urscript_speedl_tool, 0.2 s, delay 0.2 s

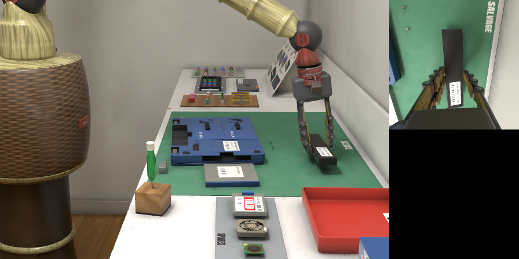R 319 453 1425, 16 99 1, 99 -16 2, 45. Base. Camera 511, 0 28 96, 100 1 0

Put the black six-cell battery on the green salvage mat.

speedl(in_tool([0.002, -0.004, 0.040, 0.02, -0.01, 0.00]), a=5)
rq_move(139)
set_base([0.000, 0.000, 0.00])
